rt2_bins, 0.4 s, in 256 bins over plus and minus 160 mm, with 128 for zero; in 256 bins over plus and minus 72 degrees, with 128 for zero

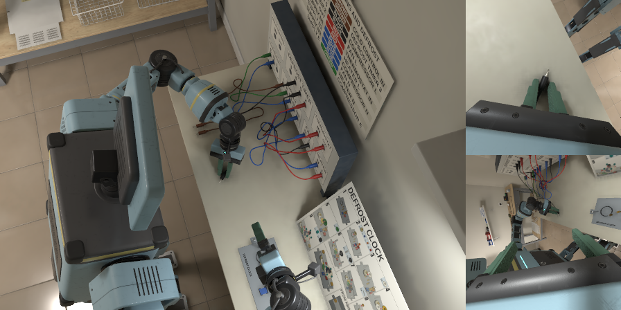R 407 -232 387, 2 84 -55, 23 -54 -81, 110. L 392 141 15, -29 -39 -87, -80 60 0, 20. Base. Camera 257 -527 1623, 10 41 -91, 96 -29 -2

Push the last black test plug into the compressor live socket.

0 128 128 128 128 128 128 0 128 128 128 128 128 128 254 128 128 128
